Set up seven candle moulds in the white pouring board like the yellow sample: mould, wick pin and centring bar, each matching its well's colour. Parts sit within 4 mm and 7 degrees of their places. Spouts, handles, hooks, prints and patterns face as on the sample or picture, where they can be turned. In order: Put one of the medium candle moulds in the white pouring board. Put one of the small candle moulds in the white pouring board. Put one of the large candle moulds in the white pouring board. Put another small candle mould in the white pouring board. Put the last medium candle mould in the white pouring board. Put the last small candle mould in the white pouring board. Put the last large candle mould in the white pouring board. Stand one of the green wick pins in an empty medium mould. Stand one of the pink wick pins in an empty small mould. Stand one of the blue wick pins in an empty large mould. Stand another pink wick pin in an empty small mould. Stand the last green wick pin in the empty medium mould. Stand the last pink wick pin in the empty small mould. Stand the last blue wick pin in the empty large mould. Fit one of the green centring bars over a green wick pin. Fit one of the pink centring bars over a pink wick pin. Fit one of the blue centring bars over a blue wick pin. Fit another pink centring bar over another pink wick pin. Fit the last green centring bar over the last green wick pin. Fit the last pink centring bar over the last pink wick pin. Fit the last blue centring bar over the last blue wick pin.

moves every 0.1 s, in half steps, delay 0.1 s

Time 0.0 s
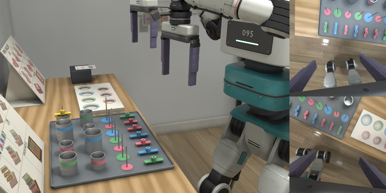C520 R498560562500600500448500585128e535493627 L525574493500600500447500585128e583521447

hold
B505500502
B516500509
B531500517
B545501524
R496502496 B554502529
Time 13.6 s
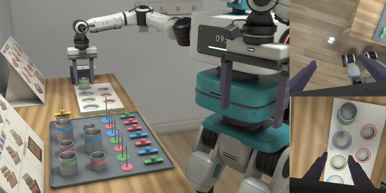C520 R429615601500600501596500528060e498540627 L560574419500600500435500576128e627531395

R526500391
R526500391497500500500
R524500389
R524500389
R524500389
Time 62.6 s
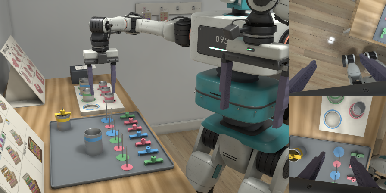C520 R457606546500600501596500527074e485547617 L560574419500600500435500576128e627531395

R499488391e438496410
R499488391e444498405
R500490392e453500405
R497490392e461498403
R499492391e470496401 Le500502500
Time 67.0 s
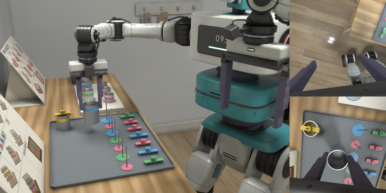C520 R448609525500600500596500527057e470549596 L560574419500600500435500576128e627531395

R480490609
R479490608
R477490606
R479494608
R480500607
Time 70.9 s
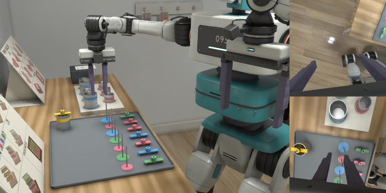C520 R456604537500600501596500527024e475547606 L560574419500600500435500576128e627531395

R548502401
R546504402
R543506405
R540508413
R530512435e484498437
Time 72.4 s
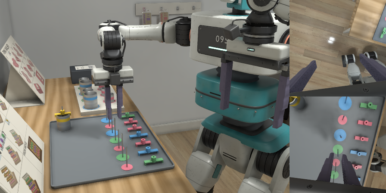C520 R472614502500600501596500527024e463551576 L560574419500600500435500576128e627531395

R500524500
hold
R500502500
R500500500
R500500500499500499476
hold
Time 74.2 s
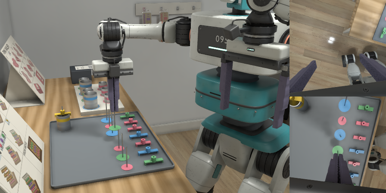C520 R472602502500600500596500527002e463548576 L560574419500600500435500576128e627531395

R490414525
R483434547
R472460571
R464482589
R462498599e532506592
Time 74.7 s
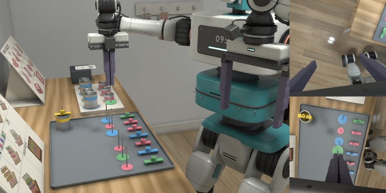C520 R466584517500600499596500527002e467542588 L560574419500600500435500576128e627531395

R461504600e539506591
R461506600e544508584
R461508600
R461506600
R462506599
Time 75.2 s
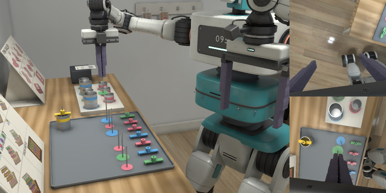C520 R456585545500600499596500528002e480545611 L560574419500600500435500576128e627531395

R462506599
R461506600
R461506600
R461506597
R461506597
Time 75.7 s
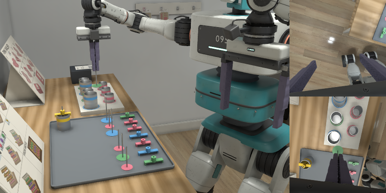C520 R446587572501600499596500527002e493546624 L560574419500600500435500576128e627531395

R461508600e530506524
R461508600e525506518
R461506600e522504515
R461506600e514502509
R461506597
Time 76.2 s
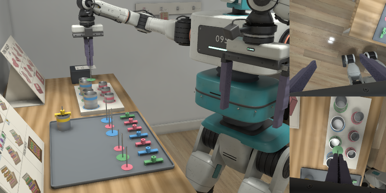C520 R436589599501600499596500527002e500547629 L560574419500600500435500576128e627531395

R461506597
R461508600
R459510598
R459512596
R460518590
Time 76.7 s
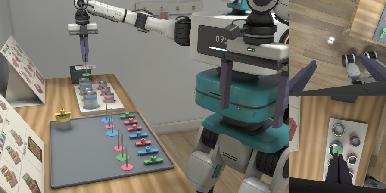C520 R426592626501600499596500527002e497546627 L560574419500600500435500576128e627531395

R465524580
R474526555
R484524530
R492516512
hold
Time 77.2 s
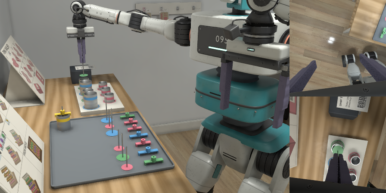C520 R421598640500600500596500527002e492546623 L560574419500600500435500576128e627531395

hold
hold
R499510496
R499520496
R500524497
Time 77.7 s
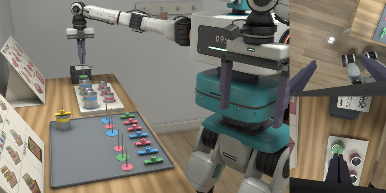C520 R420600640500600500596500527002e493546624 L560574419500600500435500576128e627531395

R500524500
R500530500
R500540500
R500548500
R500548500
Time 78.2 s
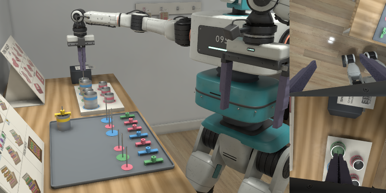C520 R420610640500600500596500527002e494546625 L560574419500600500435500576128e627531395

R500538500
R500524500500500500522
R501512499
hold
hold
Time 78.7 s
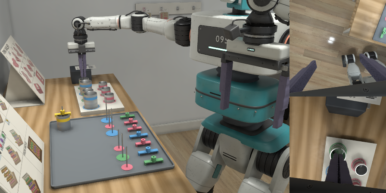C520 R421616639500600500596500527006e494546625 L560574418500600500435500576128e627531395

hold
hold
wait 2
R500484500
R502468493e504504504
R511466471e516506515
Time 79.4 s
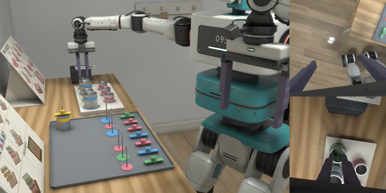C520 R421615639500600500596500527024e494546625 L560574419500600500435500576128e627531395

R521470446
R531476424
R539482406
R542488397
R544492396e519504512
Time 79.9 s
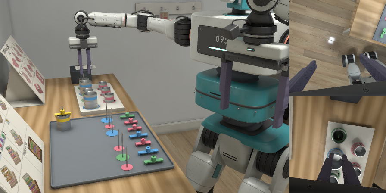C520 R428607620500600501596500527024e503546630 L560574419500600500435500576128e627531395

R544494396e510506505
R542494395e501504501
R544494396
R544494396
R542496395
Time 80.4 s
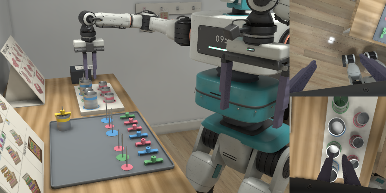C520 R439605592500600501596500527024e503546630 L560574419500600500435500576128e627531395

R541496396
R542494397
R542494397
R542496397
R544496396
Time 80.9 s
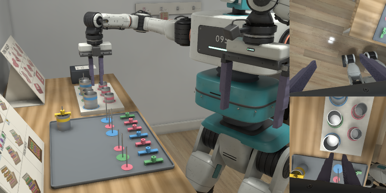C520 R450603564500600501596500527024e492546623 L560574419500600500435500576128e627531395

R544500396
R541506399
R538516404
R534524415e455500441 Le500500500
R524530443
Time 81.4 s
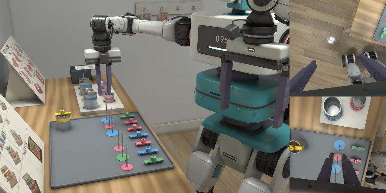C520 R460605539500600501596500527024e479547610 L560574419500600500435500576128e627531395

R511530471
R505522490
hold
hold
hold
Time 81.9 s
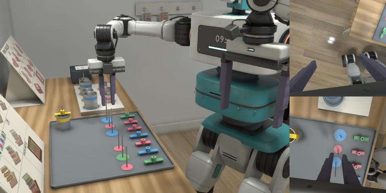C520 R464611531500600500596500527024e475548605 L560574419500600500435500576128e627531395

hold
R500512500
R501524501
R501536501
R500542500
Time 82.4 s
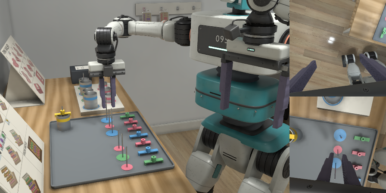C520 R464614531500600500596500527024e475548605 L560574419500600500435500576128e627531395

R500536500
R500524500
hold
R500502500
R500500500
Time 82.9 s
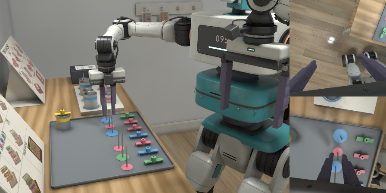C520 R464621531500600500596500527024e475550605 L560574419500600500435500576128e627531395

R500500500500500500476
hold
hold
hold
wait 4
R500482500
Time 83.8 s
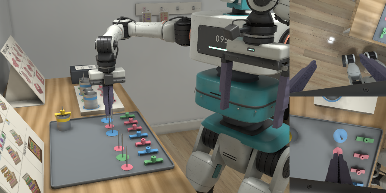C520 R464621531500600500596500527002e475550605 L560574419500600500435500576128e627531395

R500462500
R499434501
R500414503
R498400504
R498400510
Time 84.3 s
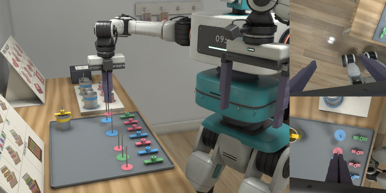C520 R464602531500600500596500527002e475547605 L560574419500600500435500576128e627531395

R496420531
R490444555
R483472583
R480494601
R481508608
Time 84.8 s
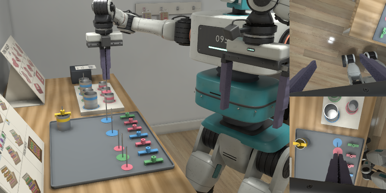C520 R460589548501600499596500527002e484545616 L560574419500600500435500576128e627531395

R479514608501500501500
R479518608e572512559
R479518608e570516548 Le497504500
R479516608
R480516607e563496535
